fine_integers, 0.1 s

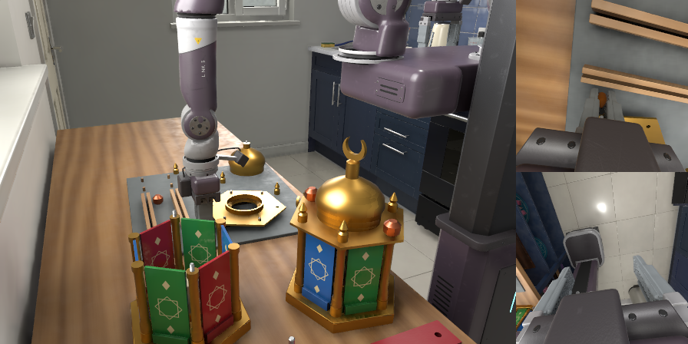R 330 -247 328, 0 0 -100, 0 -100 0, 94. L 133 504 28, 0 1 -100, 100 -4 0, 13. Base. Camera -602 691 464, 85 -36 -39, -39 -92 0
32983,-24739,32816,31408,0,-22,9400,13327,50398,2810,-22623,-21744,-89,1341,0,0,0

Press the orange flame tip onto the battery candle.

32971,-24746,32816,31412,0,-6,9400,12145,50905,5005,-22624,-21761,-84,18,-3,-12,-1
